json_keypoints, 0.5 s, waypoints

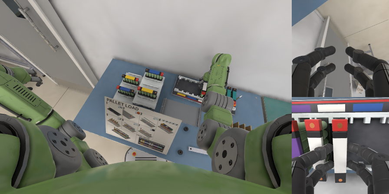R 575 -440 88, -2 -8 -100, 36 93 -8, 24, tips 18 -20 146, 18 20 147, -18 20 146, -18 -20 147. L 399 519 383, 38 32 -87, -65 76 0, 17, tips 18 16 146, 18 -17 147, -18 -17 146, -18 16 146. Base. Head 0 62. Camera 98 0 820, 47 0 -88, 0 -100 0
{"right": {"points": [577.5, -430.2, 207.6, 567.6, -459.8, 89.6, 583.1, -419.2, 86.2], "thumb": [18.4, -19.8, 145.8], "index": [18.4, 19.8, 146.5], "middle": [-18.4, 19.6, 146.4], "ring": [-18.4, -20.0, 146.5]}, "left": {"points": [353.4, 480.1, 486.8, 387.1, 532.9, 382.8, 411.0, 504.8, 382.9], "thumb": [18.1, 16.3, 146.4], "index": [18.4, -16.5, 146.7], "middle": [-18.4, -16.6, 146.4], "ring": [-18.4, 16.0, 146.1]}, "base": [0.0, 0.0, 0.000], "head": [0.000, 1.082]}

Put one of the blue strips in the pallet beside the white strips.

{"right": {"points": [572.4, -365.1, 280.7, 567.3, -398.4, 162.7, 576.7, -347.6, 159.3], "thumb": [18.4, -23.8, 146.8], "index": [18.4, 23.8, 146.5], "middle": [-18.4, 23.6, 146.4], "ring": [-18.4, -24.4, 146.6]}, "left": {"points": [353.2, 479.8, 487.1, 387.6, 532.1, 383.1, 410.9, 504.3, 383.1], "thumb": [18.1, 15.8, 146.5], "index": [18.4, -16.6, 146.6], "middle": [-18.4, -16.7, 146.3], "ring": [-18.4, 16.0, 146.0]}, "base": [-0.5, 0.0, 0.000], "head": [0.003, 1.081]}
